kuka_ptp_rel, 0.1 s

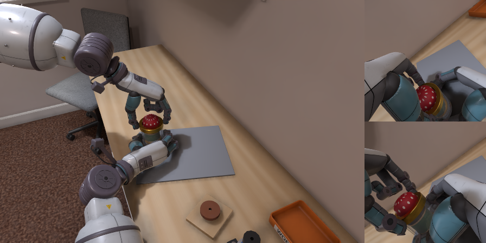R joints 84 -6 -73 92 -17 -61 139, 709 459 35, 34 89 -31, 94 -35 1, 61, tips 22 17 153, 30 98 155, 6 98 154. L joints 12 109 15 110 -90 39 -159, 711 467 91, 0 0 -100, -98 20 0, 46, tips 22 -13 153, 21 -104 155, 9 -55 79. Torso joints 278. Camera 559 -123 570, 31 72 -63, 91 -42 -2

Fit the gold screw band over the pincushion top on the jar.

R: GRIP(46.3)
L: PTP_REL {A1 -0.36, A2 0.35, A3 0.21, A4 -0.22, A5 0.71, A6 0.19, A7 -0.25}
L: GRIP(46.3)
L: SET_thumb({thumb_x 1.0, thumb_y 0.8, thumb_z 0.0})
L: SET_index({index_x -0.3, index_y -1.5, index_z 0.5})
